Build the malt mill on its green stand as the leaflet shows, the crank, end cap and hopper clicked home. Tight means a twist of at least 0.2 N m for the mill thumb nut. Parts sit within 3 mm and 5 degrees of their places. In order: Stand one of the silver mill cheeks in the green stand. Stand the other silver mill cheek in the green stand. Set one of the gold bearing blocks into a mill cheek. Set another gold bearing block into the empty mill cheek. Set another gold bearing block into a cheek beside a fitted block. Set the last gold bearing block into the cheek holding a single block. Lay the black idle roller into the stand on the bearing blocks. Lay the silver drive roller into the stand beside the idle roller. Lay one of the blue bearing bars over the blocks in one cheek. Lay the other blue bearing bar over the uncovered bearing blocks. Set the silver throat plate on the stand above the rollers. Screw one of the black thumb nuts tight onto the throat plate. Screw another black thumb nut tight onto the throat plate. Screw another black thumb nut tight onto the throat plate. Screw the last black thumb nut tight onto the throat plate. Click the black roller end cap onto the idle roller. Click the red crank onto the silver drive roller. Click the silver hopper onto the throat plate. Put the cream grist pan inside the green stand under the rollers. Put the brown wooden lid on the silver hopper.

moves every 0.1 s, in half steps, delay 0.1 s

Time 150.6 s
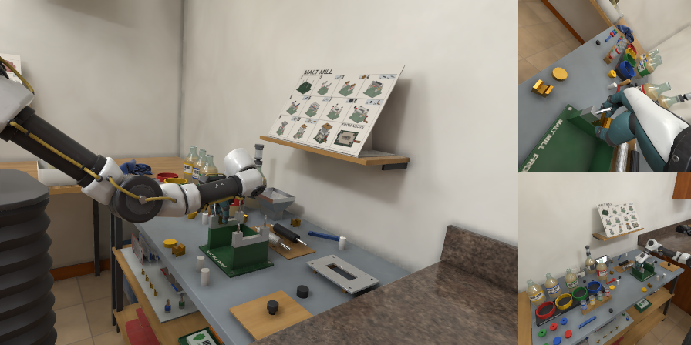C513 R477591490513599509442500582018t516529624i524562625m506562625r489543556l478541551e437552411

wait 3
Rt501510497i499495499m500495498
Rt500502500i500499500m500499500
Rt500498500i500502500m500502500
R496494500t500496500i500504500m500504500
R496474498t500494500i500506500m500507500r500499501l500499501
R496448500t500499500i500502500m500503500r500499502l501498502
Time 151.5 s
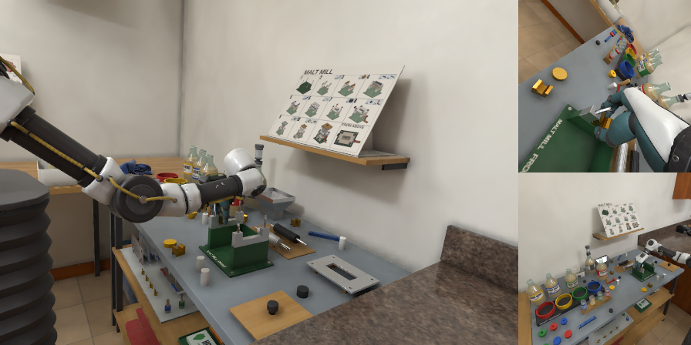C513 R478591490513599509442500582023t516527624i524565625m506564625r489543556l478541551e438552411

R496422500t500496500i500505500m500506500r500498506l501497503
R490416497502498500500i500504500r500500505l501499505
R467428482504494496500t499497500r500499503
R438452465506490494500r500500502l501500502
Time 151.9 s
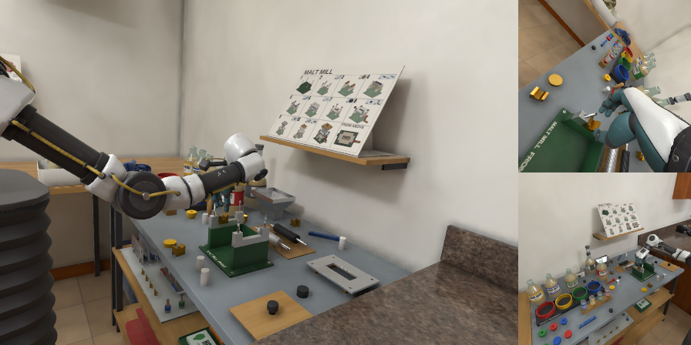C513 R476577490513599510442500581034t516522624i524571625m506572625r490541561l478539555e439551410

R413498451506486492500r500500502l501500502
R401540443506482494500r500500502
R401572445506482496500r500500502l500500502
R407584451506484496500r500500502
